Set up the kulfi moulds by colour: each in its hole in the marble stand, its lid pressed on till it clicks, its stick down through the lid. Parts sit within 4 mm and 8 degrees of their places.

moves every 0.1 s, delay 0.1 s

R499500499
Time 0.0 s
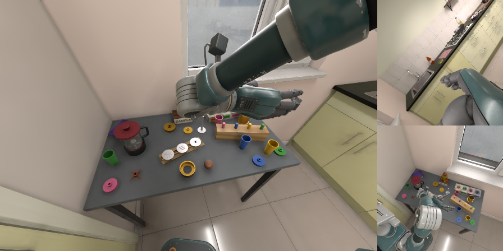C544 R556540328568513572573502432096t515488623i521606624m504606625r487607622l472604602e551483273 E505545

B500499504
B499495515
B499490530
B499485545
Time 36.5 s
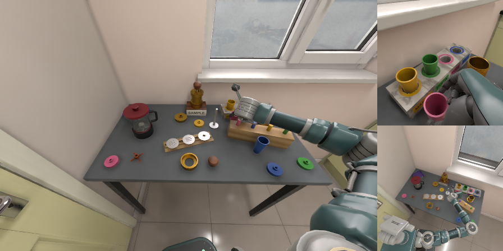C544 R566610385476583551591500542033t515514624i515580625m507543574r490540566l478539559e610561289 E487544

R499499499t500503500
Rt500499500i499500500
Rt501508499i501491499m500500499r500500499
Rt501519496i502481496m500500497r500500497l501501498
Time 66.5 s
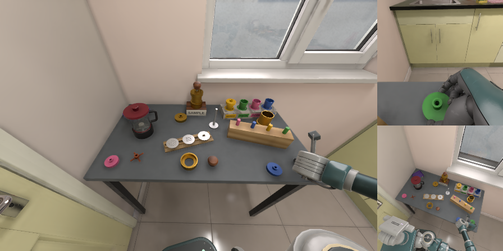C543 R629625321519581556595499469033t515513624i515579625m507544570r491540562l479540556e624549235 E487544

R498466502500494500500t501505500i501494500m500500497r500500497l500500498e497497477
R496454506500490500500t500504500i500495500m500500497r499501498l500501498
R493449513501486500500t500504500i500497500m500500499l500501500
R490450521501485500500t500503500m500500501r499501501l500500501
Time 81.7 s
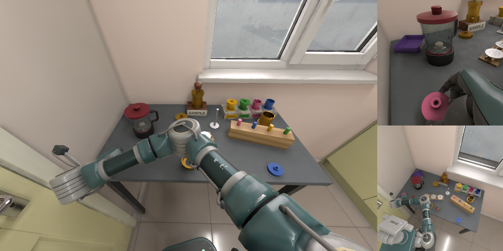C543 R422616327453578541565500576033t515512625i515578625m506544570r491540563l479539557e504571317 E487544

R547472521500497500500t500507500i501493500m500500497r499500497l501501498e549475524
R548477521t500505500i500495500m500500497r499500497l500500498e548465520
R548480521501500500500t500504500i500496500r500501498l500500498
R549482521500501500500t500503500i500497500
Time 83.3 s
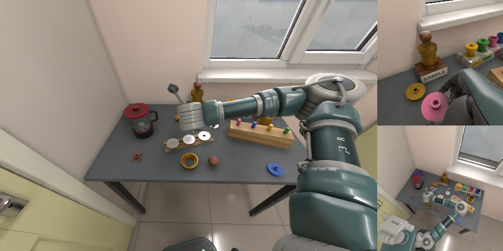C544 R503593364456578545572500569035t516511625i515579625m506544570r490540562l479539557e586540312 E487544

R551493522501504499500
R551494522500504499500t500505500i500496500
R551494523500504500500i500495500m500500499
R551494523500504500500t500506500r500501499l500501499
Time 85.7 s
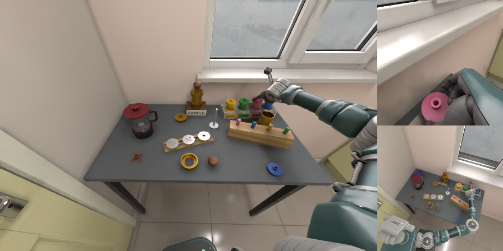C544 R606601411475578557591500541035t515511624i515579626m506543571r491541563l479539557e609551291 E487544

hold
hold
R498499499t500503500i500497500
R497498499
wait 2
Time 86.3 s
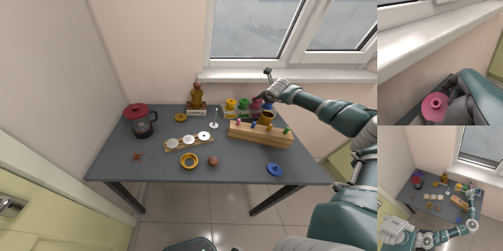C544 R605601411475578557591500541035t515511624i515579626m506543572r491541564l479539558e609551291 E487544

Rt500502500
Ri500498500
R499500498
R500503497
R501507497500499501500
R501510498
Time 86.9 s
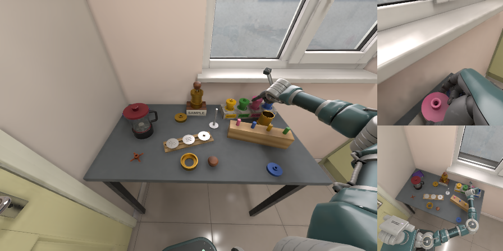C544 R605602411474578557591500541036t515510624i515579626m506543572r491541564l479539558e609551291 E487544

R500510498
R498506498
hold
hold
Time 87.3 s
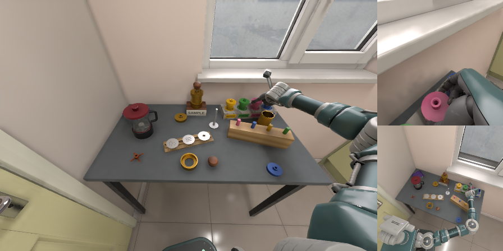C544 R606605411474578557591500542035t516511624i515579626m506543572r491541564l479539558e609552291 E487544

Rt500503500
hold
Rt500501500i500499500
R499500499t500499500i500499500
R499499499i500501500
Rt500498500i500502500
R498498499t500497500i500503500
R499496499t500496500i500503500
R499493498t500498500i500504500m500500501r500500501l500500501
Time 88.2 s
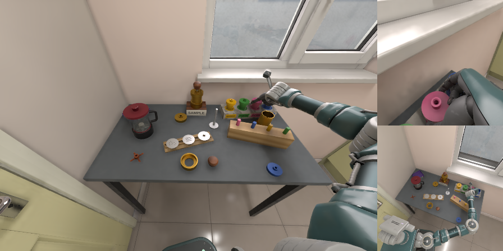C544 R605604411474578556591501542040t516508624i515582626m506543572r491541564l479539558e609552291 E487544

R499490498t499500500m500500502
R498489498r500500502l500500501
R498490499r500499501l500500501
R498492500t500506500i500495500m500500501r499499501
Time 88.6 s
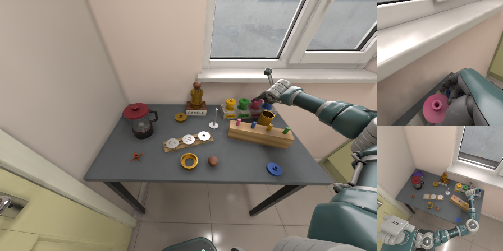C544 R605601411474578556591501542041t515508624i515585626m506543574r491540566l478539559e609551290 E487544

R498494500t500511500i500490500
R499496499t500511500i500489500
Rt500510500i500489500
Rt500509500i500494500
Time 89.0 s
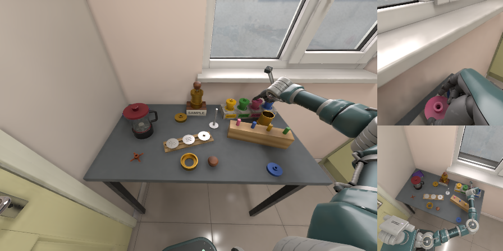C544 R605599411474578556591501542024t515519624i515574626m506543574r490540566l478539559e609551291 E487544

Rt500507500i500494500
R499500499t501507498i501488497m500500499r500500499
R499501499t501500500i500497500m500501500r501500500
R499502498t500504499i500494499m500501500
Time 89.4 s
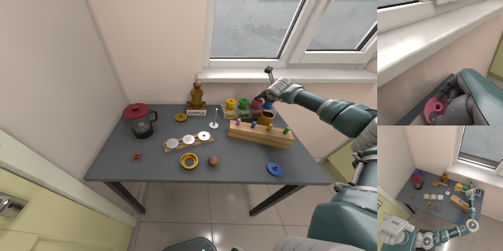C544 R605600411474578556591501542011t515527624i516563624m506543574r490540565l478539559e609551291 E487544

R499503498t501514497i502488497m500500498r500501498l501500498
R499506498t500501500i500499500m500500501r500500501l501500500e498499503
R499509499t500496501i499507501
R499513499t499494501i498509501
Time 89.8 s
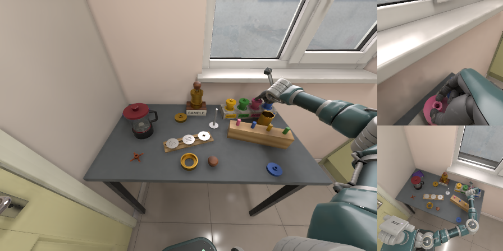C544 R605602411474578557591500542008t516530623i516562625m506544574r490540566l479539559e609551291 E487544

R499517499t498495501i498508501l500500501
R499520498t498494501i498508501
R499523499t497493502i498509502
R500524499t496492502i497509502
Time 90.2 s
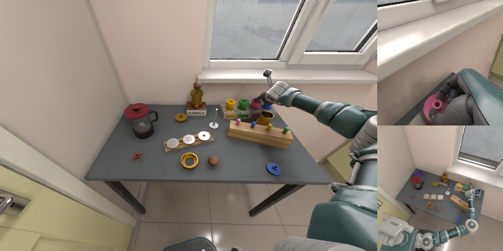C543 R606602412473576559591499542008t518530623i517564624m506544575r490540567l479539560e609552293 E487544

Rt496495502i497508502
R500524500496501499500t497501500i499501501m500500498r500500498l500500499
Rt497506498i499496499m500500497r500500497l500500497
R500520500t497504499i499497500r500500498l500500498
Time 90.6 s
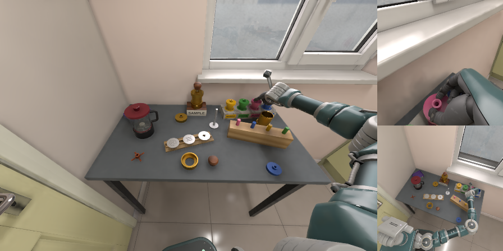C543 R606603413474576559591499542008t520531623i518564624m506544573r490540565l479539559e609552294 E487544

R499512500t496498500i499502501m500499500
R499505499t495491501i498508502m500500502r500500502l500500502
R498500499t496489501i498511502
R498495499t495488501i497513502
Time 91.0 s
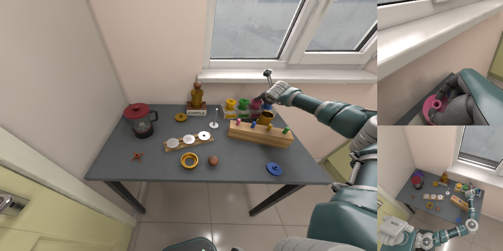C543 R606602411474578557591500541011t519528623i517564624m507544574r491540566l479539559e609551292 E487544

R498491499t495489501i497513501
R498490498t496492500i498509500
Rt499499500i499501500
R499496497t501502500i501497500
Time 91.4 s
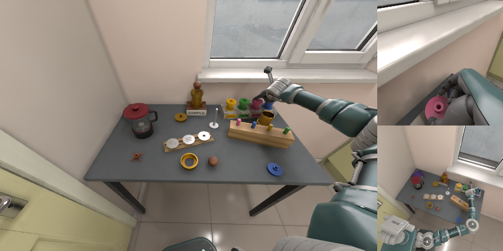C544 R605599411474578556591500541028t514517624i514577625m507544574r490540566l479539560e609551291 E487544

Rt501503500
hold
Ri500499500
hold
R499496493500499500500t501494500i500506500
R499490484500498500500t501488500i500512500
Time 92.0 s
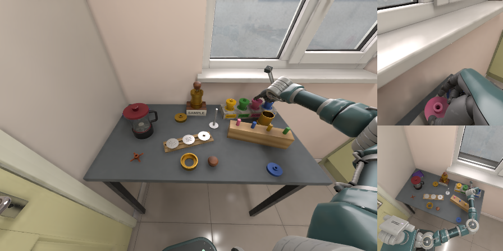C544 R605599411474578556591500541024t515520624i515574625m507544574r490540566l479539560e609550290 E487544

R498485471500496500500t500486500i500514500
R496484458500493500500
R493486449500491500500
R491488446499490500500
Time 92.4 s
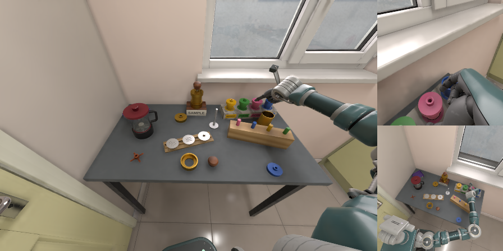C544 R604594398470578554588500548045t515506624i515588625m507544574r490540566l479539560e618552275 E487544

R488490445499489499500
R487492446499488499500
R487495445499488500500e510518450
R488497445499488500500e507521450
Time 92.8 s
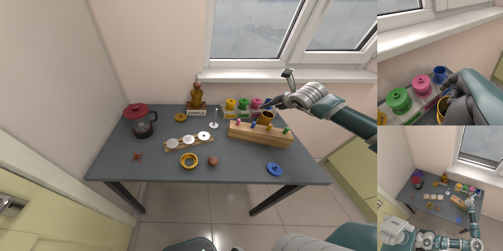C543 R599590377464579549580500560046t515505624i515588625m507544574r490540566l479539560e623558256 E487544

R488500445499488500500e503522451
R489503445498488499500e500520450
R490507445498487499500e497518447
R492510445499487500500e493516444
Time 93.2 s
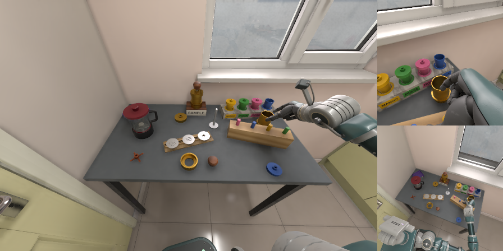C543 R595590355457580541570500572046t515505624i515588625m507544574r490540566l479539560e623566235 E487544

R495514446499488500500e489516444
R498518448499488500500e485514445
R501524451499489499500e482511447
R505529454499489499500e479510450
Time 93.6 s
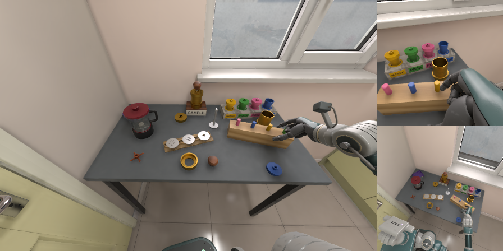C543 R593596333451581533557501582046t515505624i515588625m507544574r490540566l479539560e618572213 E487544

R509533458499490500500e478510456
R513536463499492500500e479508463
R514534470499494499500e484502472
R512528479500495499500e491494483
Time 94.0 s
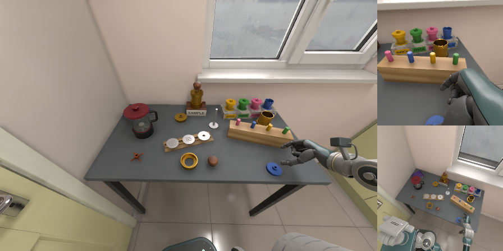C543 R597610316448581526546501589046t515505624i515588625m507544574r490540566l479539560e609575198 E487544

R508519488e497490493
R503510495e500493499
Re500500501
hold
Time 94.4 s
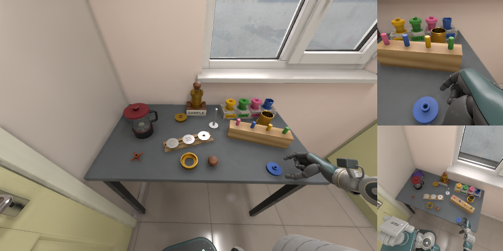C543 R600617312447581524543501590046t515505624i515588625m507544574r490540566l479539560e608572195 E487544

hold
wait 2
R499500501
R499500502
hold
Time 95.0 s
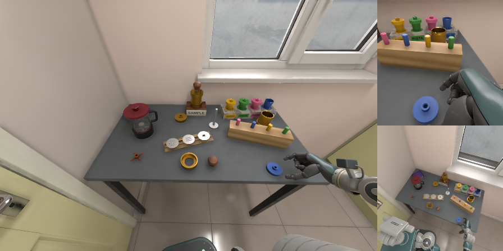C543 R600617312448582524543501590046t515505624i515588625m507544574r490540566l479539560e608573195 E487544

hold
hold
R495505502e504492503
R491511505e509483509
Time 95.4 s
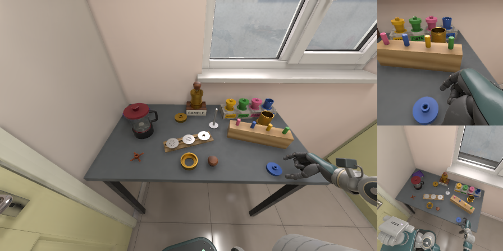C543 R600617312448582525543501590046t515505624i515588625m507544574r490540566l479539560e609572196 E487544

R487516506e511479512
R487517507t500504500i500497500e511482513
R488515505t500506500i500495500
R490513504t500506500
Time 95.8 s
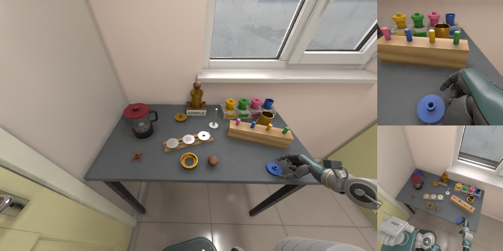C543 R596623314447582524543501590044t515507624i515587625m507544574r490540566l479539560e613565200 E487544

R494507502t500505500i500495500
Rt500504500i500495500
Rt501516499i501484499m500500498r500501498l500500498
Rt500501500i500498500m500499500r499500500l501500500
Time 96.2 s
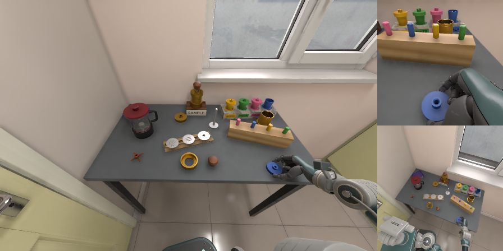C543 R594626315448582524543501590035t515512624i515581625m507544574r490540566l479539560e613565201 E487544

Rt501509499i501490499m500500499r500500499l500500499
R498500501t501516498i501484498m500500497r500500497l500500497
Rt501513498i501487498m500500497l501500497
Rt501511499i501489499m500500497r500500497
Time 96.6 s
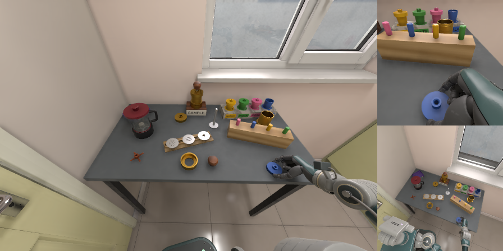C543 R594626315448582524543501590033t515514624i515580625m507544571r490540563l479539556e613565201 E487544

R499492501499499500500t500507500i500493500m500500497r500500497l501501498
R499478501499498500500t500505500i500495500m500500497l500500498
R501464507500498500500t500504500i500496500m500500497r500501498l500501498
R504454517500498500500t500503500m500500499e506496510
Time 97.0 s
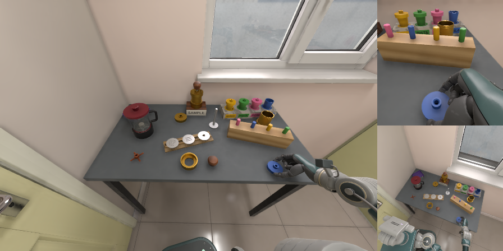C543 R594620315447582523542502591034t515513624i515580626m507544568r490540560l479540554e613562201 E487544

R507452529500499500500i500497500m500500501r499501501l500500501
R511456539500502500500t500502500m500500503r499500502l500499502
R513464545500505499500i500498500m500500503r500500503l500499503
R514470550501507499500t501504500i501496500e516494544
